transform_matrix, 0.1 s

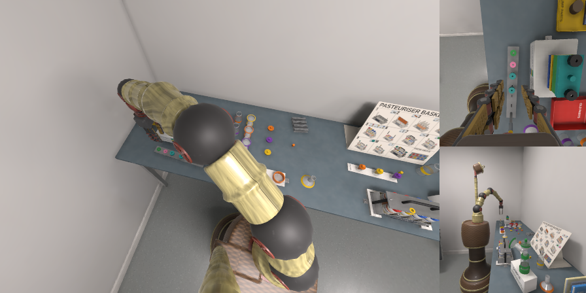R 351 631 212, 0 -1 -100, 100 6 0, 36. Base. Camera 37 220 891, 45 14 -88, 30 -95 0
matrix: -0.064 0.998 -0.001 0.351 0.998 0.064 -0.014 0.631 -0.014 -0.002 -1.000 0.212; gripper: 0.036
base: 0.000 0.000 0.000

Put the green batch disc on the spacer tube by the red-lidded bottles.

matrix: -0.065 0.998 0.000 0.348 0.998 0.065 -0.003 0.682 -0.003 0.000 -1.000 0.186
